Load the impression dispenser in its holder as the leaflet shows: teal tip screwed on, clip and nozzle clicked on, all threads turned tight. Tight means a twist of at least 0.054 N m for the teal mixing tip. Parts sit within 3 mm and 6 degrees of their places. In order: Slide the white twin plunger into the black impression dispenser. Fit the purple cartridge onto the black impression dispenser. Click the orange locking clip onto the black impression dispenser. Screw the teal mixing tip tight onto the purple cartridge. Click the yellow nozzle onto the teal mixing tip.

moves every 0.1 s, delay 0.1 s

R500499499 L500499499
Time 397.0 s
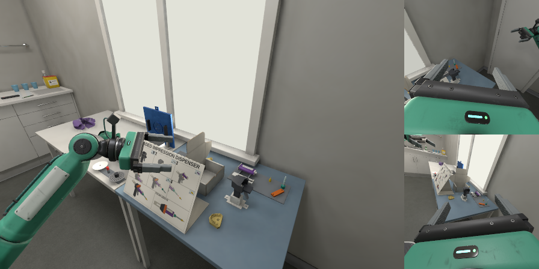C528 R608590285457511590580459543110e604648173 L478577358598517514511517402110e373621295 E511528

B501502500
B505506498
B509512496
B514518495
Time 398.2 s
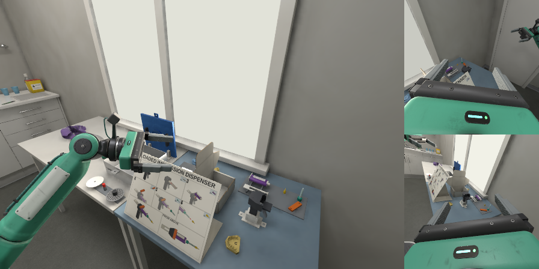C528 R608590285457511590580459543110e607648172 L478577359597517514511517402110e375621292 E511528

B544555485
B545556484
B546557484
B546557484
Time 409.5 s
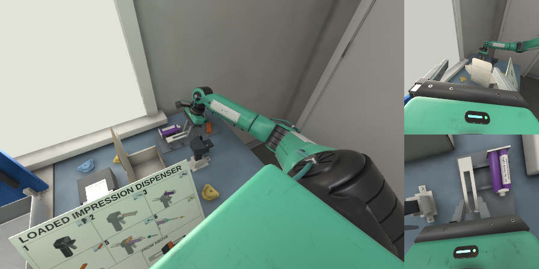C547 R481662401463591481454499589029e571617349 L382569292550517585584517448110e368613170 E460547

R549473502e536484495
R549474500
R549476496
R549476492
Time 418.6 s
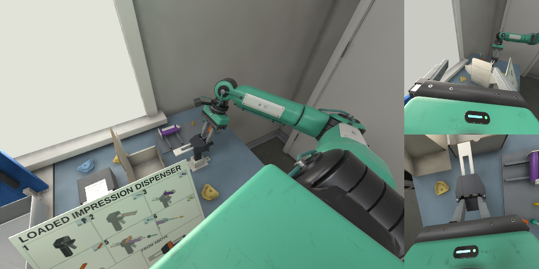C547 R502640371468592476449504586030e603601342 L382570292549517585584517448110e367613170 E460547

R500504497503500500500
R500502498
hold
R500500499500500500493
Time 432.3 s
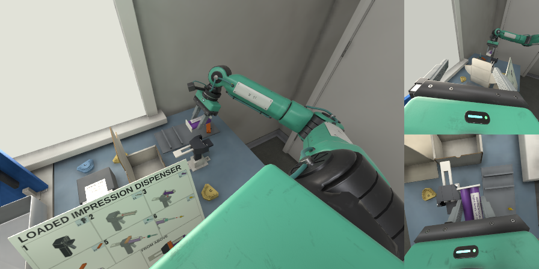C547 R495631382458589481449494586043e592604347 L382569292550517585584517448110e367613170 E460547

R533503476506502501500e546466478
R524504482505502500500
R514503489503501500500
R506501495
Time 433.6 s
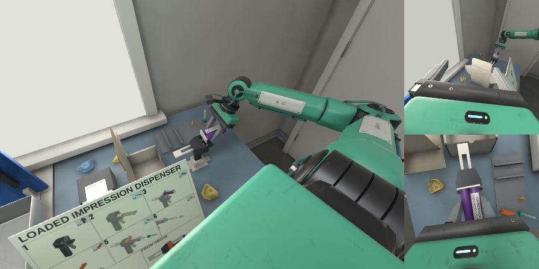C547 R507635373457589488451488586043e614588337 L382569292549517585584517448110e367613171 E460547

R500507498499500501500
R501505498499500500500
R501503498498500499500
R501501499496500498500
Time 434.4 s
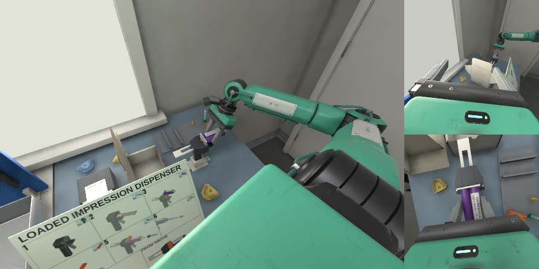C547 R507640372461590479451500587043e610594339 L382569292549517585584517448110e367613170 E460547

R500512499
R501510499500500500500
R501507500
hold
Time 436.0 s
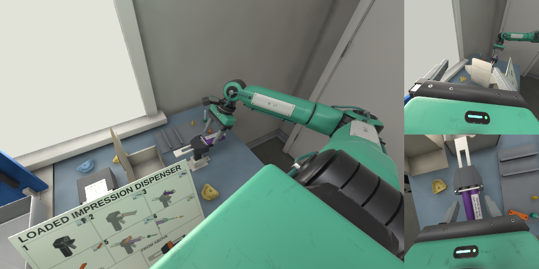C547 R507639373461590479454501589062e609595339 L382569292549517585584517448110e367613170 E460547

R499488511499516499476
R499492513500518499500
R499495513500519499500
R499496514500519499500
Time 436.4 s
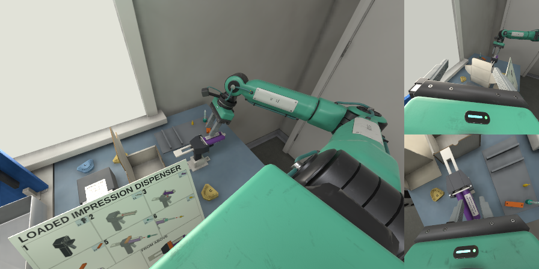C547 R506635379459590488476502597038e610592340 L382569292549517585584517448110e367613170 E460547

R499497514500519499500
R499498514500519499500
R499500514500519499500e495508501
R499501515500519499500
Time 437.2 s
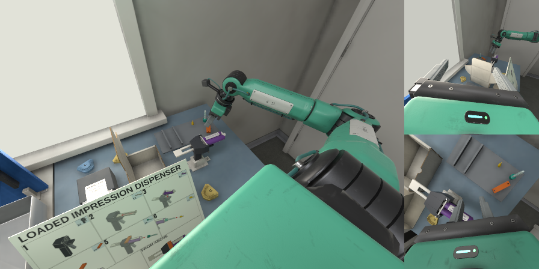C547 R505635392460591510532504595038e608595340 L382569292549517585584517448110e367613171 E460547

R501506515500519498500
R501507515500519498500
R501509516500519499500
R501512516500519499500
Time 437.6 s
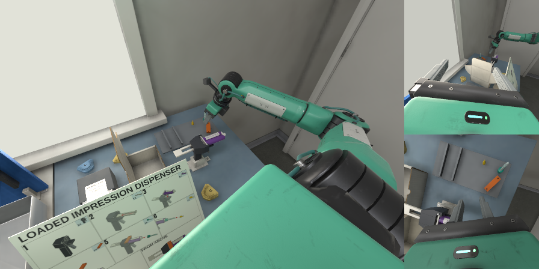C547 R505639399467592520557503582038e604599341 L382569292549517585584517448110e367613170 E460547

R501512516500519499500
R501514516500519499500
R502516517500519499500
R502518516500519499500
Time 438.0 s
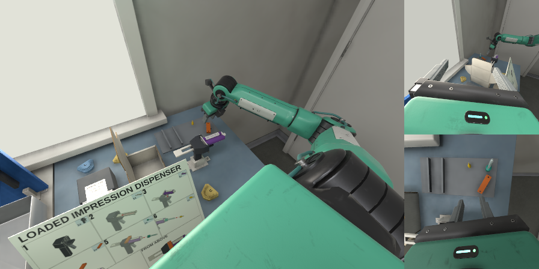C547 R505645407474593527578503562038e599605342 L382569292549517585584517448110e367613170 E460547

R502519516500519498500
R502520516500519498500
R502520515500519499500e479519500
R502519515500519499500
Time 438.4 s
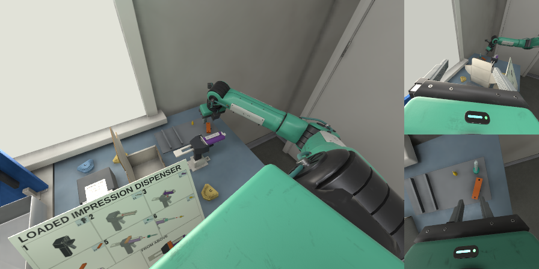C547 R506654414485593532592502538038e592611343 L382569292549517585584517448110e367613170 E460547

R503518514500519499500
R502516512501518499500
R502513510501516499500
R502510508500512499500
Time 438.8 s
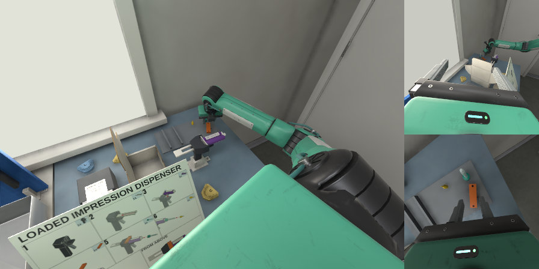C547 R507661420495594535599501511038e584618343 L382569292549517585584517448110e367613170 E460547

R501506505500507499500
R500501502500503499500
R501500499
hold
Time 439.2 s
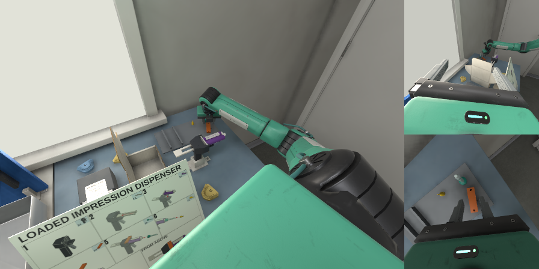C547 R507664422499594535600500502038e579620343 L382569292549517585584517448110e367613170 E460547

R501499499
R500499500
R500502502500500501500
R500507504
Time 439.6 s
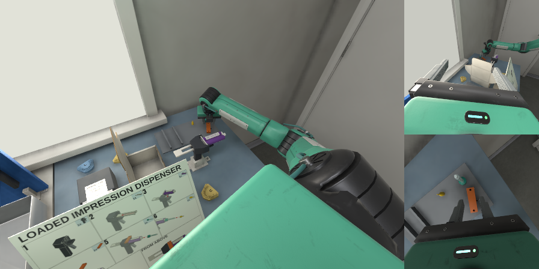C547 R507664422499594535600500502038e579620344 L382569292549517585584517448110e367613170 E460547

R500514504
R501519502
R501517500
R501511499
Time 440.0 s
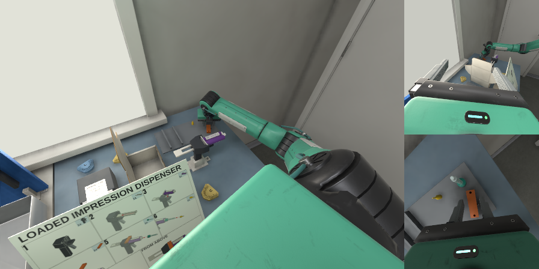C547 R507671424499594535600501502038e578621343 L382569292549517585584517448110e367613170 E460547

R500505499
hold
R500499499
R500498499500500500497
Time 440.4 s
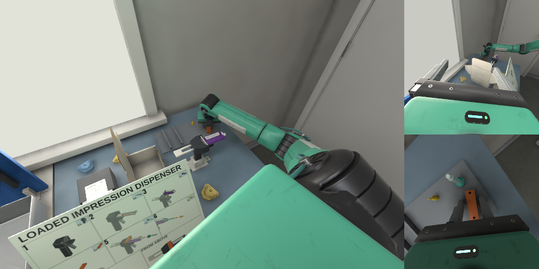C547 R507673424499594535600501502038e577622342 L382569292549517585584517448110e367613170 E460547

hold
R501499499500500501497
R501499499
R501499499500500500497
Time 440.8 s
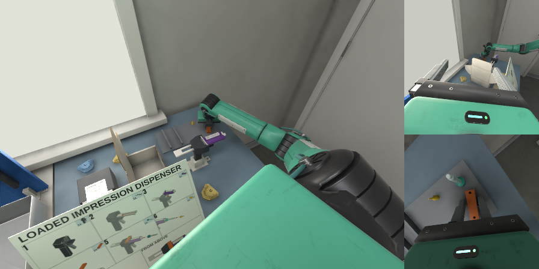C547 R507673424498594535600501502032e578622342 L382569292549517585584517448110e367613170 E460547

hold
R500499499500500500497
hold
R500499499500500500497
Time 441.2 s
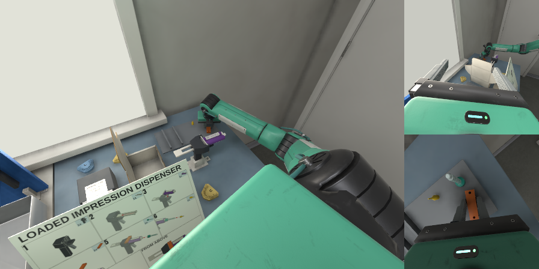C547 R507673424498594535600501502026e578622342 L382569292549517585584517448110e367613170 E460547

hold
R500499499500500500497
hold
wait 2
R501492499
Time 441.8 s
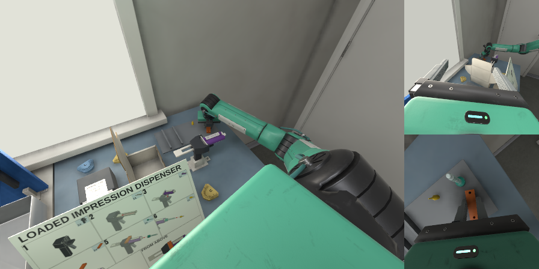C547 R507673424498594534600501502022e577622342 L382569292549517585584517448110e367613170 E460547

R501483498500499500500
R499471493500497500500
R498461486500495500500
R497455477500492500500e514489501
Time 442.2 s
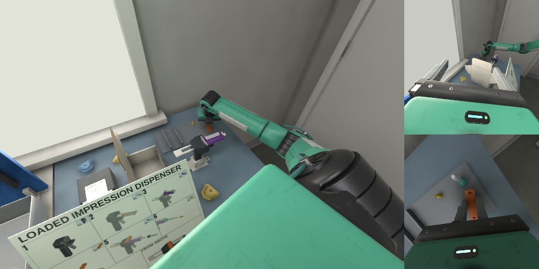C547 R507667423498594534600501504022e579620343 L382569292549517585584517448110e367613170 E460547

R496454470500489501500
R495457465500488501500
R495459462500488500500
R495463458500488500500
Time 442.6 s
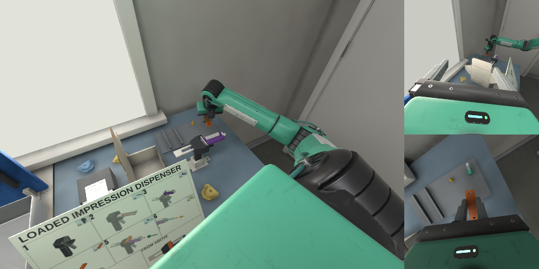C547 R505648411492594534598502518022e587614343 L382569292550517585584517448110e367613170 E460547

R494466455499488500500
R494473450499488500500
R494480448499489500500
R495489450500490501500e508500494
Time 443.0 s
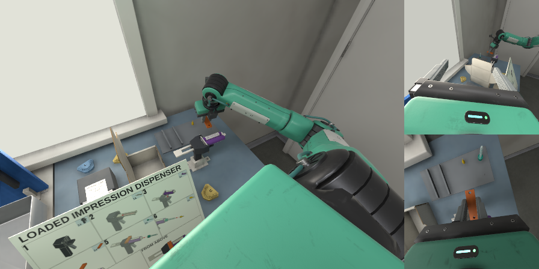C547 R503634392487594532593501536022e594609343 L382569292550517585584517448110e367613170 E460547

R495497455499491501500
R496502467499493500500
R498502480500496500500
R500501490
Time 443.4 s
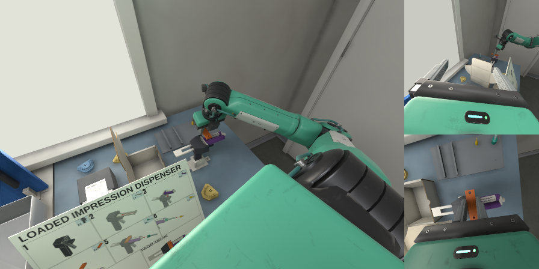C547 R501632374482594530588502547022e597609341 L382569292550517585584517448110e367613171 E460547

R500500496499499500500
hold
hold
R499503499500500501490
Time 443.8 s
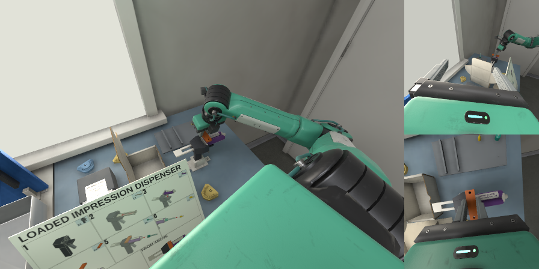C547 R500632372482594529587502549022e598609340 L382569292549517585584517448110e367613171 E460547

R498507498500500501490
R499509497500500501490
R499508498
R500508499
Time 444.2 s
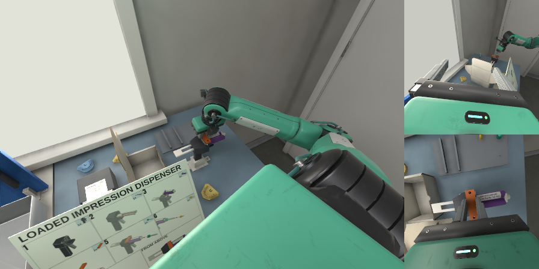C547 R500635371481594529587503549021e598610339 L382569292549517585584517448110e367613171 E460547

R500507499
R500508500
R500510501
R500512500
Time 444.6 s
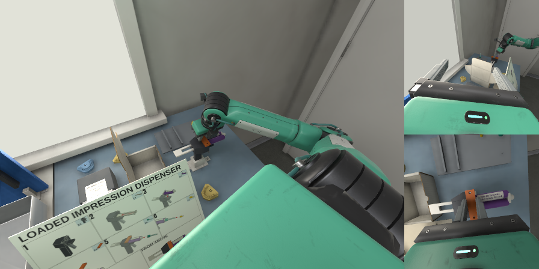C547 R499638371480594529587503549021e598611338 L382569292549517585584517448110e367613171 E460547

R499514501
hold
hold
R500510500
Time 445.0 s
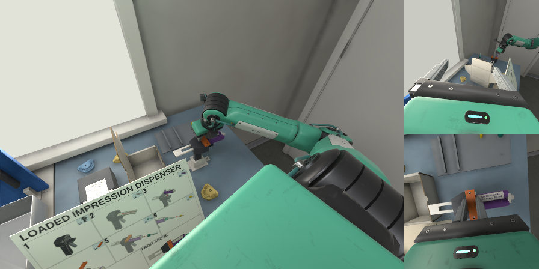C547 R499639373480593530587503549021e598612339 L382569293549517585584517448110e367614172 E460547

R501505499
R501501499
R501497498
R501496498
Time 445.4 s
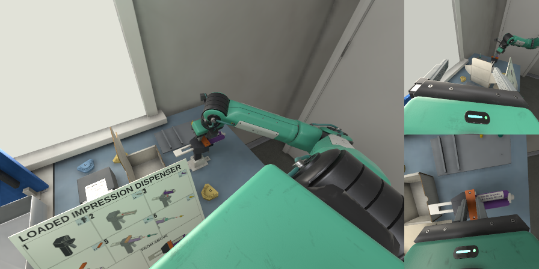C547 R499638372480593530587503549021e598611339 L382569293550517585584517448110e367613171 E460547

hold
hold
hold
hold
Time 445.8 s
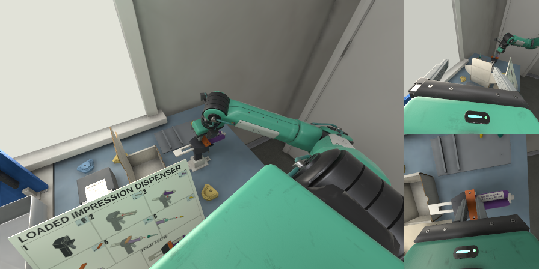C547 R499638371480593530587503549021e599611338 L382569292549517585584517448110e367613170 E460547

R501500498
R501502498500500500515
hold
R501500499
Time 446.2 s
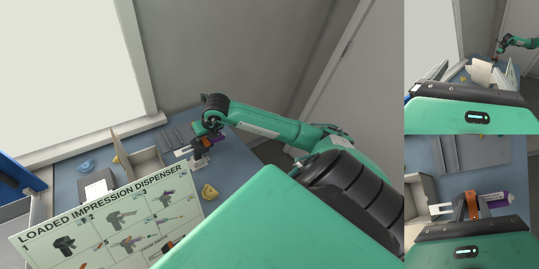C547 R499638371480593530587503549036e599611338 L382569292549517585584517448110e367613171 E460547

hold
R500499500
R500493500
R501487500499499500500
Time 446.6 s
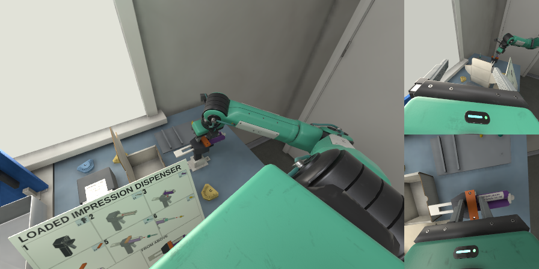C547 R499638371480593530587503549036e599611338 L382569292549517585584517448110e367613171 E460547

R501484503500495499500
R501485508500490498504
R500490513500485497500
R500493516500482496500
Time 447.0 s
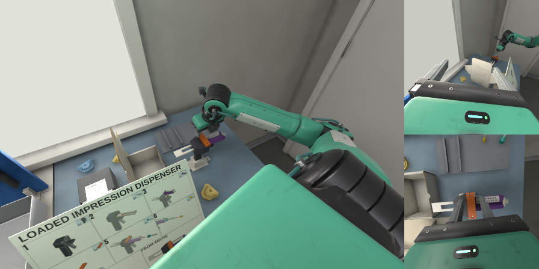C547 R499632374479594527582501558040e598608341 L382569292549517585584517448110e367613171 E460547

R501496517500481496500
R501498518499481496500
R501499518499481496500
R501499519500481496500
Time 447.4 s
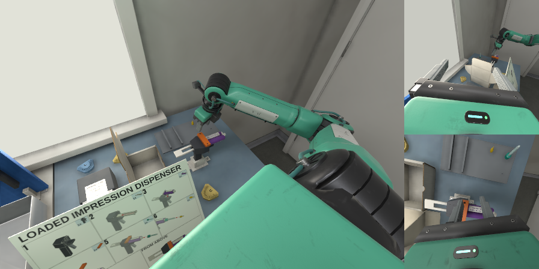C547 R499631382479596521562497578040e597604344 L382569292549517585584517448110e367613171 E460547

R501500519500481496500
R501501520500481496500
R501502521500481496500
R501503522500481496500
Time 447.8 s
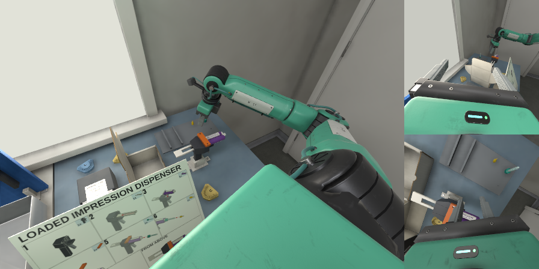C547 R499632390480597515538494592040e595601347 L382569292549517585584517448110e367613170 E460547

R501504522500481496500
R501505523500481496500
R501506524500481496500
R502507525500481496500
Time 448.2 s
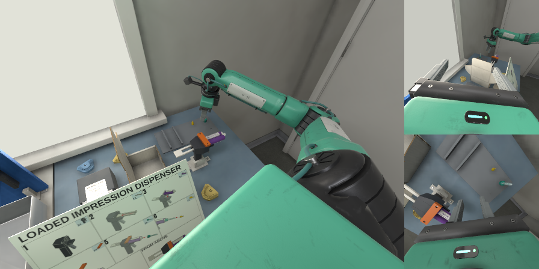C547 R500634401483598509510493599040e589601350 L382569292549517585584517448110e367613170 E460547

R502509526500481496500
R502510527501481496500
R502511528501481496500
R502512528500481496500
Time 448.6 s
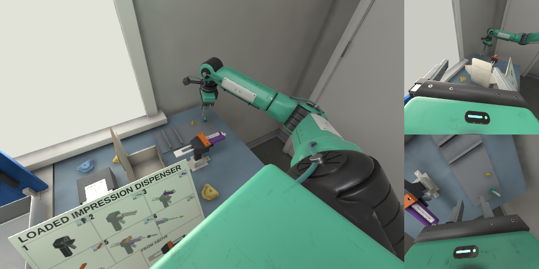C547 R500638412487599505482493598040e582601354 L382569292549517585584517448110e367613170 E460547

R503514528500481495500
R503515527500481495500
R503515527500481496500
R503515526501482496500
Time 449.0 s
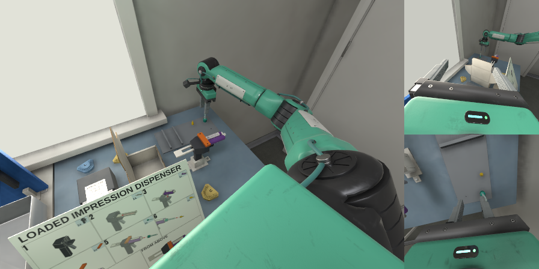C547 R501645425493600501455496589040e572600358 L382569292549517585584517448110e367613170 E460547

R503514522501482496500
R504512519500484497500
R503508514500488498500
R502504508501493498500
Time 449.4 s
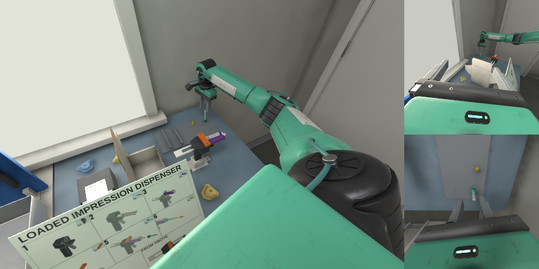C547 R503651434498600499434499575040e563598361 L382569292549517585584517448110e367613170 E460547

R501501503501497499500
hold
hold
hold
R501505499
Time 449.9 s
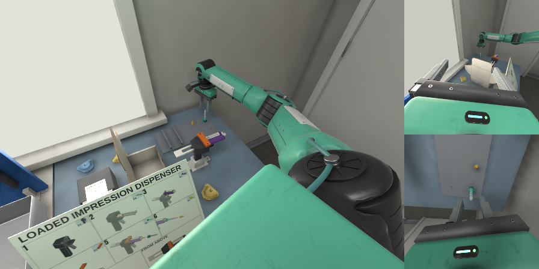C547 R503652436499600500431499572040e560598362 L382569292549517585584517448110e367613170 E460547

R501513498
R500524498e492512495
R500533498501499500500
R501536498
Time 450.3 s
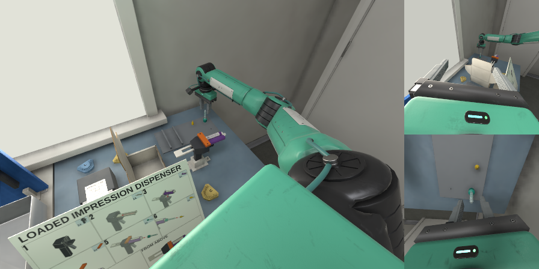C547 R503658436499600500431499572040e559600361 L382569292549517585584517448110e367613170 E460547

R501533499
R500524499
R500514499
R501506499
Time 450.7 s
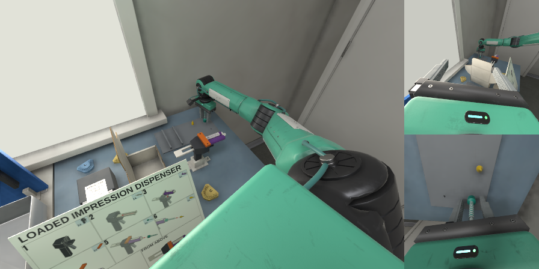C547 R503672436499600500430499572040e556605359 L382569292549517585584517448110e367613170 E460547

hold
hold
R500498499500500500497
R500499499500500500496
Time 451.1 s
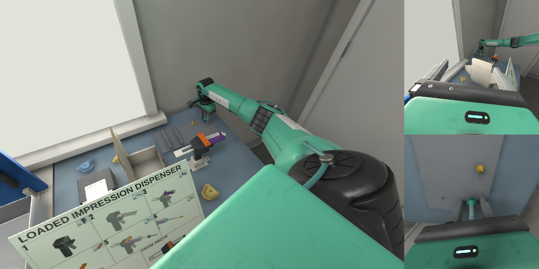C547 R503674436499600501430499572040e555605359 L382569292549517585584517448110e367613170 E460547

hold
R500499498500500500497
hold
R501498499500500500497
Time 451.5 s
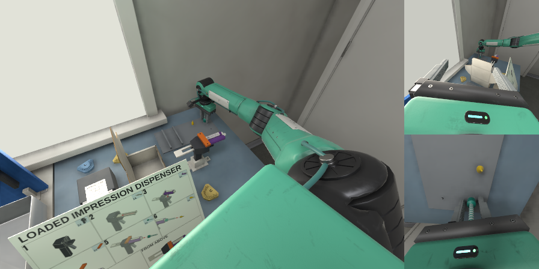C547 R503674436499600500430499572033e555606359 L382569292549517585584517448110e367613170 E460547

hold
R501499499500500500497
R500499499
R500499499500500500497
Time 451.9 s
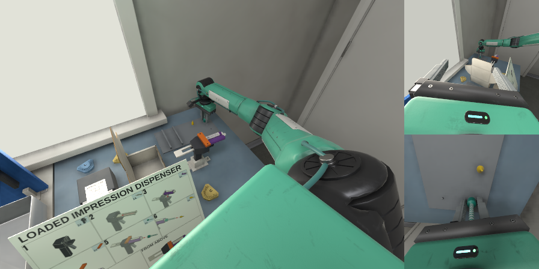C547 R503674436499600500430499572027e555605359 L382569292549517585584517448110e367613170 E460547

hold
R501499499500500500497
hold
R500498499500500500497
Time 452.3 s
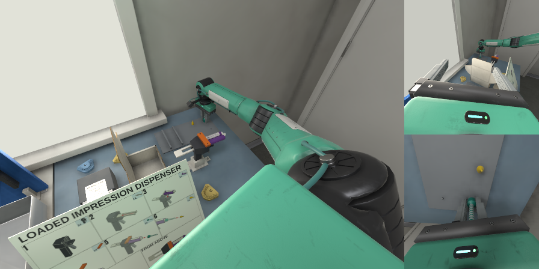C547 R503674436499600500430499572021e555605359 L382569292549517585584517448110e367613170 E460547

hold
hold
R501499499
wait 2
R501492499
R501486498
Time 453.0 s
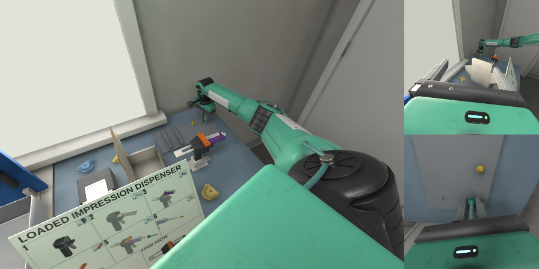C547 R503674436499600500430499572020e555605359 L382569292549517585584517448110e367613170 E460547

R501481496499500503500
R502480493497500506500
R505483489494500511500
R506488484492500515500
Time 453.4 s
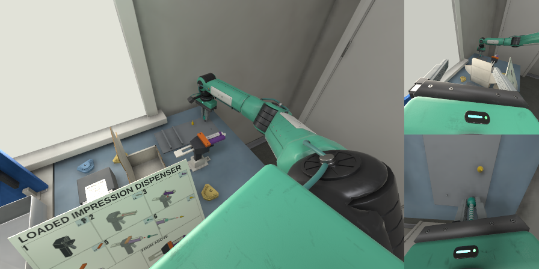C547 R503667435495600498430498572020e559604359 L382569292550517585584517448110e367613170 E460547

R508490483491500516500
R509491482491500516500
R508492481490500517500
R509492481490500517500e517509489
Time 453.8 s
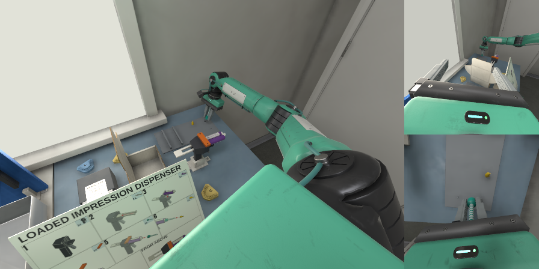C547 R506662428473595486431491572020e570605356 L382569292550517585584517448110e367613170 E460547

R509492480490500517500
R510492480491500517500
R511492479491500517500
R512492479491500517500
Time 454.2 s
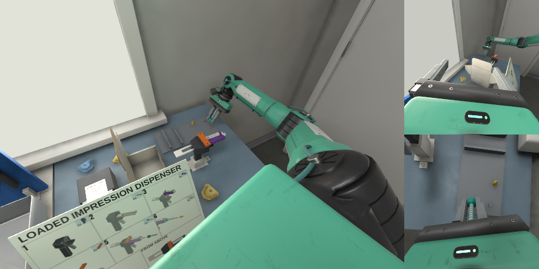C547 R510659420451583473434485574020e579608352 L382569292550517585584517448110e367613170 E460547

R512491478490500517500
R512491477490500517500
R513491476491500516500
R514490476491499516500
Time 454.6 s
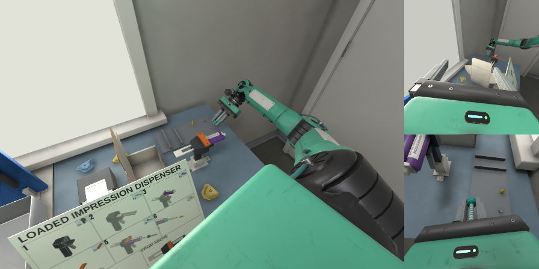C547 R515656412432564463439479576020e587611346 L382569292550517585584517448110e367613170 E460547

R514489475491499517500
R514489474490500517500
R513489473490500517500
R512488474491500517500
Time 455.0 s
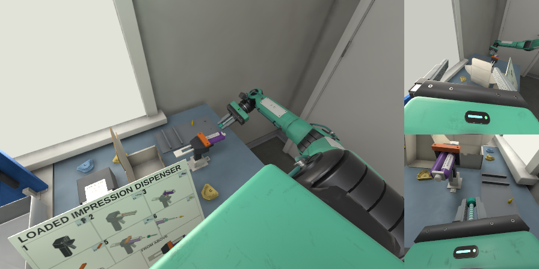C547 R521652401420540456444476579020e594615338 L382569292550517585584517448110e367613170 E460547

R511488474491499517500e505516481
R509489475491499516500
R507490476491500515500
R506490479492500514500
